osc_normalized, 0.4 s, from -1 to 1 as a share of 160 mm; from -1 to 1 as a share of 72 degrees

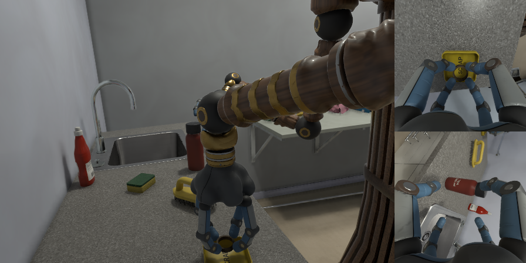R 554 -323 161, 42 73 -53, 80 -3 60, 127, tips 0 -74 179, 73 0 179, 0 73 179, -73 0 179. L 540 350 58, 0 0 -100, -64 -77 0, 42, tips 0 31 178, 30 0 178, 0 -30 178, -31 0 178. Camera 555 894 453, 5 -96 -26, -100 -3 -7

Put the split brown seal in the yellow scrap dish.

[0.000, 0.000, 0.000, 0.000, 0.000, 0.000, -0.30, 0.000, 0.000, 0.000, 0.000, 0.000, 0.000, 0.000, 0.000, 0.000, 0.000, 0.000, 0.000, -0.005, -0.002, -0.162, 0.002, 0.001, -0.011, 0.59, 0.000, 0.000, 0.000, 0.004, 0.007, 0.004, 0.000, 0.000, 0.000, 0.000, 0.000, 0.000]
